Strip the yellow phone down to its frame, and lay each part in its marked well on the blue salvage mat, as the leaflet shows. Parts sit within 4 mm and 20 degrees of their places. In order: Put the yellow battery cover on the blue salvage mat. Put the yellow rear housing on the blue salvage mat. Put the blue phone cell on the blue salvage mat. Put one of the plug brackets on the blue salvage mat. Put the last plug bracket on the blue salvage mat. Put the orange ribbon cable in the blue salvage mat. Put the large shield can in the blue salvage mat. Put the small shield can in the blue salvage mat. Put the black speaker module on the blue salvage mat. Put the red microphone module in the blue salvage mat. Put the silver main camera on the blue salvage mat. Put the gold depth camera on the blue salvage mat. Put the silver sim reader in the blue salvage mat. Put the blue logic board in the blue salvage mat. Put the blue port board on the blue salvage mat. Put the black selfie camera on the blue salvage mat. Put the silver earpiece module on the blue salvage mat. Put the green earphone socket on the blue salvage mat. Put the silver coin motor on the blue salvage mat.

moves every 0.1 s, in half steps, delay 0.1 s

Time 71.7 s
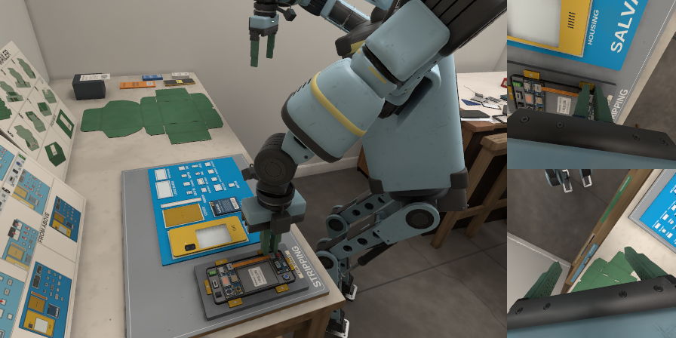C536 R512570492500600501457501410110e557528552 L515628351502600496594500533009e561511348

L480478544
L471484564
L462490579501500498500
L456496590e447514504
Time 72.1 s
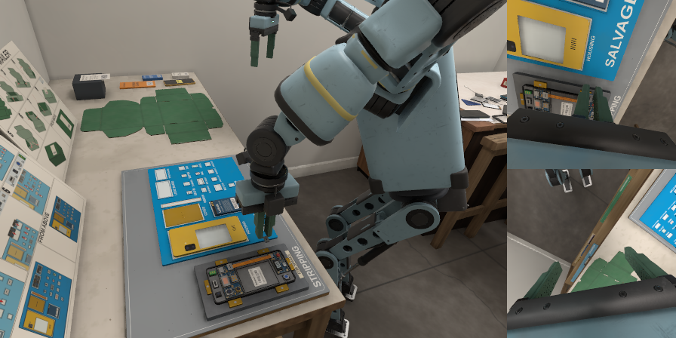C536 R512570492500600501457501410110e557528552 L511623360501600496594500533009e559509350

L453498595
L453500600
L453502600
L453504600
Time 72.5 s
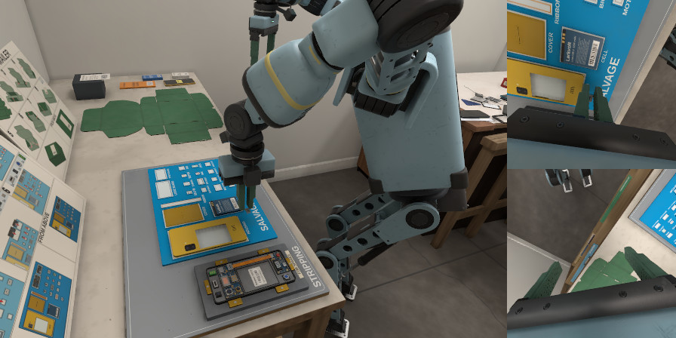C536 R512570492500600501457501410110e557528552 L501622381502600496594499534009e546513352

L452504601
L450504600e419524546
L450504600e419510565
L450506600
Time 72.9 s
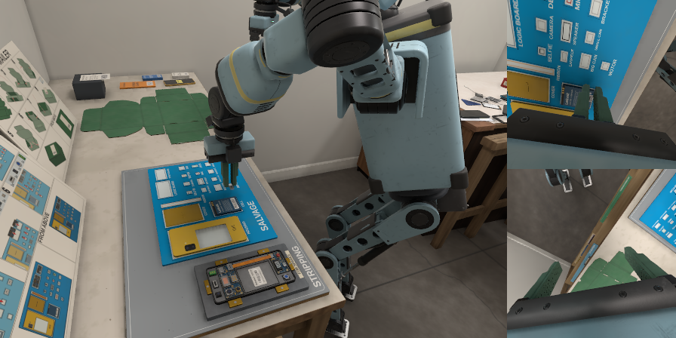C536 R512570492500600501457501410110e557528552 L492623400502600496594499534009e528520359

L452508601
L454512596
L458512586e446524566
L466514572e457540540
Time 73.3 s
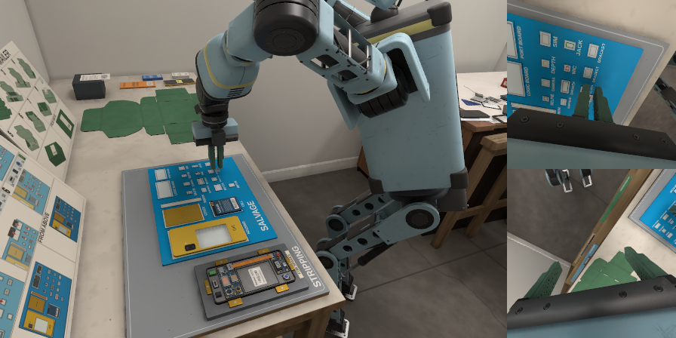C536 R512570492500600501457501410110e557528552 L480626424502600496594499534009e512521377

L472514558e466536531
L480514539e476524530
L486512524e486516517
L496510511e493512505
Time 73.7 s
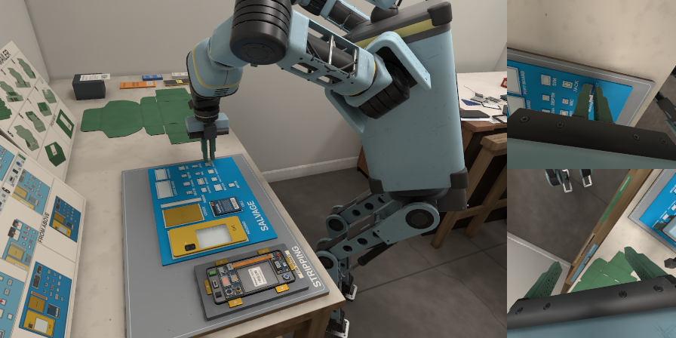C536 R512570492500600501457501410110e557528552 L474629437502600496594500534009e505528385

L498502503
hold
hold
L495504497
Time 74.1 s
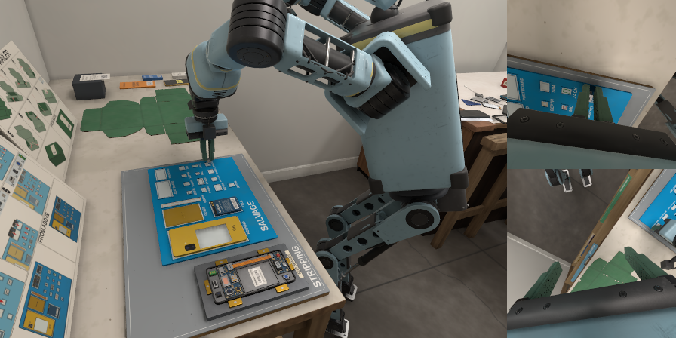C536 R512570492500600501457501410110e557528552 L473630438501600497594500534009e504529386

L491508495
L495508497
hold
L500500500501500503500
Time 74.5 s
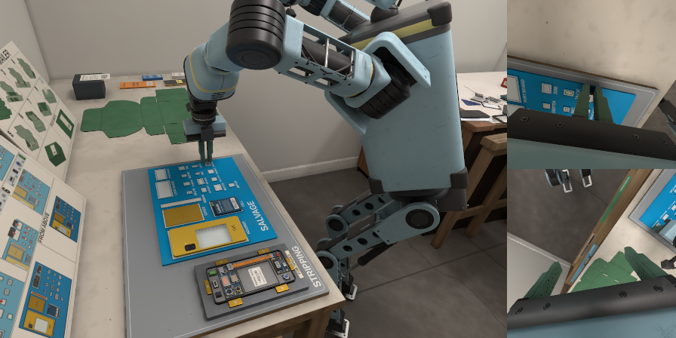C536 R512570492500600501457501410110e557528552 L472631438501600497594500534009e503530386

L500500500
L500500500500500500500
hold
L500500500500500500510
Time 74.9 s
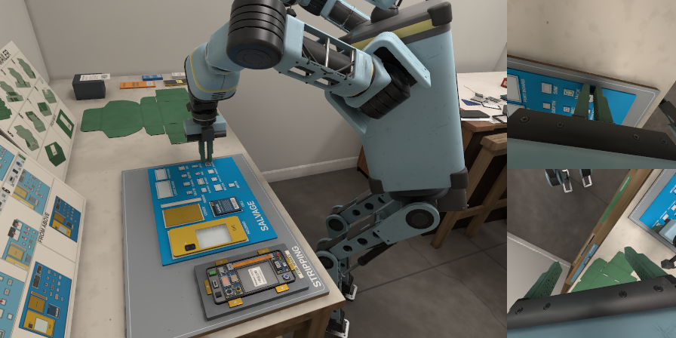C536 R512570492500600501457501410110e557528552 L472631438501600497594501534009e503530386

L500500500500500500508
hold
hold
L500498500
L500490500
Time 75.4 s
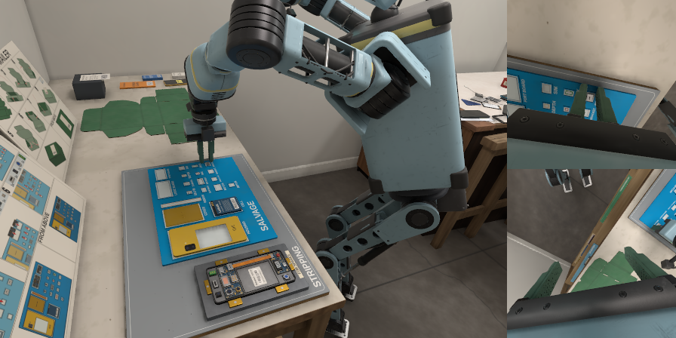C536 R512570492500600501457501410110e557528552 L472631438501600497594500534017e503530386

L502478497500502500500
L505474480500516500500
L510476458501530498500
L515482437501536498500
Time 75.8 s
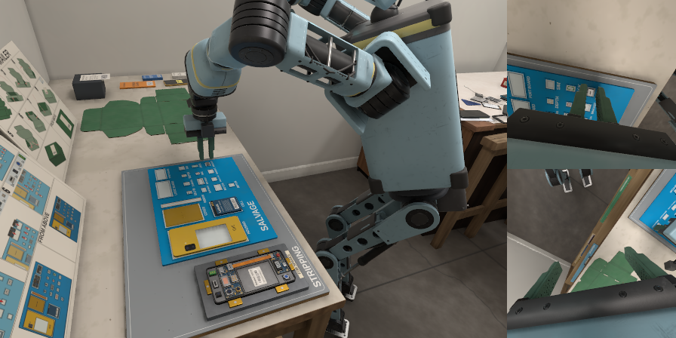C536 R512570492500600501457501410110e557528552 L473627436500600497596500529017e505529383

L519486421500536500500
L522490409500538500500
L522490404501538498500
L523492407499536497500
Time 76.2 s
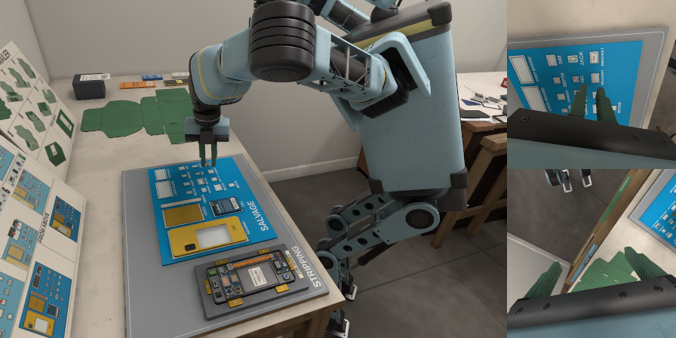C536 R512570492500600501457501410110e557528552 L477624420500600497600500502017e514531365

L523494412498532499500
L518496428498526499500e560584426
L514498448498520499500e549604443
L509500459498516499500
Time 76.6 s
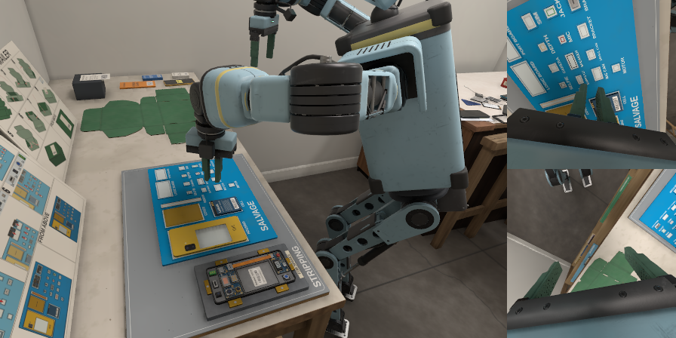C536 R512570492500600501457501410110e557528552 L481622401501600498597499477017e529546346

L506500465498516499500e534656480
L507500463498514499500
L512500451498516499500
L517498429498526499500e552570493
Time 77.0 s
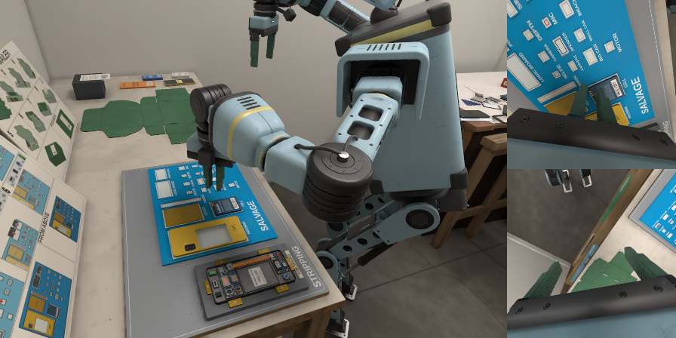C536 R512570492500600501457501410110e557528552 L483622394501600498594498465017e537576341

L523500407498534499500e569546484
L526502398498536499500e576518476
L525502395498538499500e571500476
L524502397498538499500e568486477
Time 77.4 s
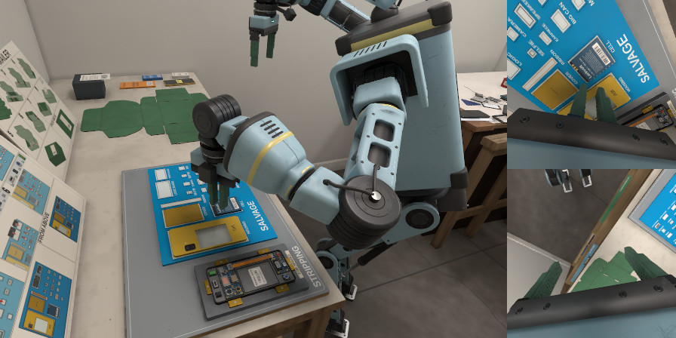C536 R512570492500600501457501410110e557528552 L488622376501600499583498444017e550588338

L522502400498538499500e563476478
L520504408498538499500e555466481
L520506417498536499500e548464484
L516508431498536499500
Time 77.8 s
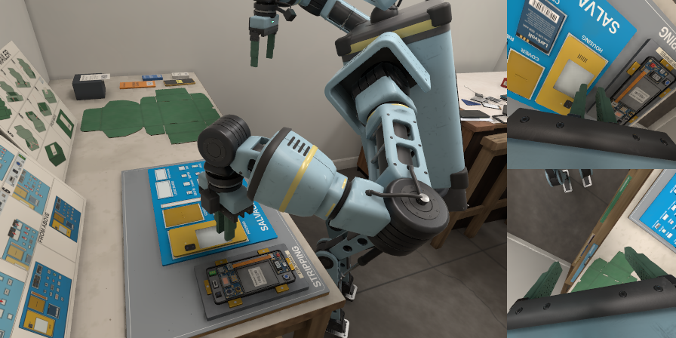C536 R512570492500600501457501410110e557528552 L493623354502600498563498423017e564584333

L513510445498536499500
L507510463500534500500
L503510479500530500500
L503508490
